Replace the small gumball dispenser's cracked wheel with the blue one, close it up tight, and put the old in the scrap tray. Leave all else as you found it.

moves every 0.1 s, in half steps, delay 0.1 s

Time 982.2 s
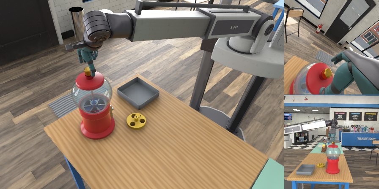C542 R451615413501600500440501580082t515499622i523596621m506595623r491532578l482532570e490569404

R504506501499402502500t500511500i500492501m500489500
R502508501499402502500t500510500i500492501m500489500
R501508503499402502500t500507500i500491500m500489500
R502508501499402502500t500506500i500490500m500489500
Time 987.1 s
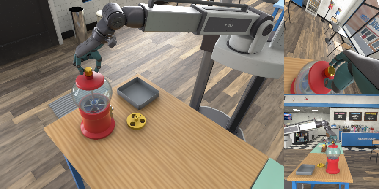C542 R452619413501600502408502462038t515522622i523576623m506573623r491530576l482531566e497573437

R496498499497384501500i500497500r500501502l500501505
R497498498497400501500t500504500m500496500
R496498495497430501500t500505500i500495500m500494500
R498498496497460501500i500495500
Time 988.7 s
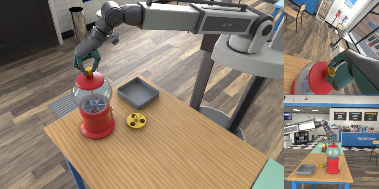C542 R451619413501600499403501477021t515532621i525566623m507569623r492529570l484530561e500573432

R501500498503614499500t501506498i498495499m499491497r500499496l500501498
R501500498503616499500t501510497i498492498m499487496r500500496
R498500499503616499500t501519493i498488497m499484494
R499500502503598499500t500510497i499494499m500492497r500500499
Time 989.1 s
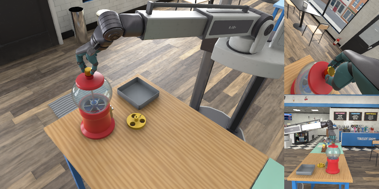C542 R451619413500600499425501567022t517530621i524567623m506567623r492528566l483531557e494573407

R499500502503570499500t499501500i500501500m500502500r500500502
R501500503501540498500t500500499i500502500
Rt500500499i500502500m500502500r500500501
Ri500502500m500502500
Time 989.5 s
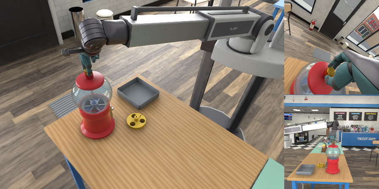C542 R451619413500600500461500592025t517528622i524568623m507569623r492528567l483531557e487573401

Rt499500500i500502500m500502500
Rt499497500i500504500m500505500
R500498500500492500500t499497500i500503500m500504500
R498498499500478500500t499497500
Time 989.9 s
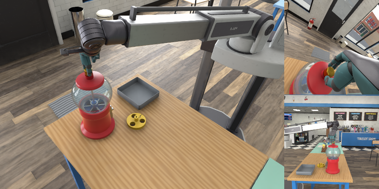C542 R451619413500600500461500592031t516526621i524571623m507573623r492528567l483531557e486573401

R499500497500452500500r500500503l500500504
R502500497500422500500m500499499r500501506l499500508
R504500498500402500500r499502507l499500509
R503500499499396502500t499499501m500499500l499500504
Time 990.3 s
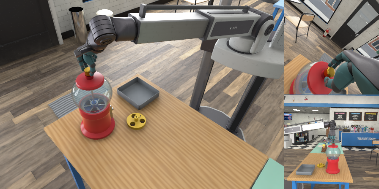C542 R451619413501600500419501559034t516524621i524572623m507573623r492529573l482531564e496573411

R503500499499396502500r499502504l500501502
R502498501499396502500r500501503l500501502
R500498500499396502500r500501503l500501505
R500498500497396501500
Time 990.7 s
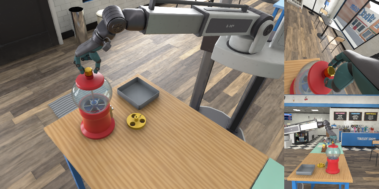C542 R451619413501600501401501485035t515523622i524572623m507573623r491531577l482532568e500573430

R500498500497396501500
R500498500497396501500
R498498499497396501500
R497498498497396501500
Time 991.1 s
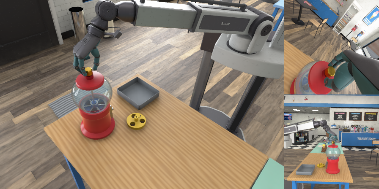C542 R451619414500600501440501420035t515523622i524572623m507573623r491531578l482532570e489573444

R498500496498410499500t500504500i500498500m500496500
R498500496498436499500t500506500i500497500m500495500
R499500494498464499500i500497500m500494500
R499500497t500504500i500497500m500495500
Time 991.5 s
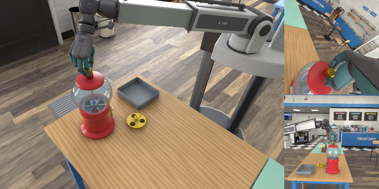C542 R451619413499600500486500401028t515526622i524570623m507568623r491531578l482532570e475573447

R500500500t500500499i500497501
Ri500497500m500499499
R501500498501508498500t501512496i499496499m499493497r500500499
R502500501500524500500t503532487i498486496m499482493r500499496l501500498
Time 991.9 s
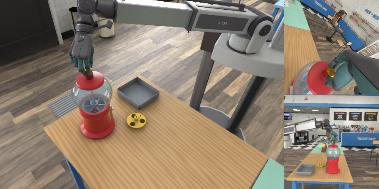C542 R451619413500600500486500401026t515526622i524567623m507568623r491531578l482532570e475573447

R502500501500550500500t507545474i497477492m498474488l501499496
R504500501500578500500t505539480i497480494m499477490r500499496l502499496
R504500501500596500500t505539478i497479493m497474487r500499496l502500496
R503500499500602500500i496481494m495475488r500499496l501500496
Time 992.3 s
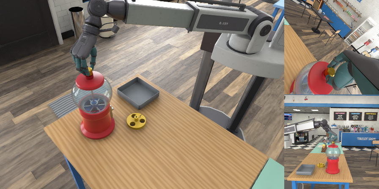C542 R451619413500600500444500417020t514532621i524565622m509568624r491530575l483531566e485573446

R501500498502604501500t506533483i497484495m498477490r500499496l501499496
R501500498503604499500t505526488i497488496m500482492r500499496l500499496
R501500498503604499500t503517494i498492498m500486495r500499496l501500496
R501500498502604501500t502511497i498495499m499489496r500499496
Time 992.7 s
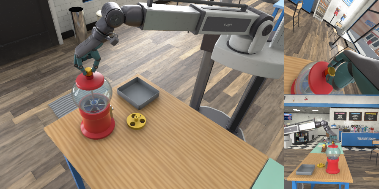C542 R451619413501600500402501480021t516532621i524566623m507568623r492529570l483530560e499573434

R500500500502604501500t501507498i499497499m500491497r500499496l500500498
R500500500503604499500t500505498i499498499m499492497r500500496l500500498
R500500500503604499500t499511497i499493499m499488496l500501500
R498500499503604499500t500521491i498487497m499483493l500500502
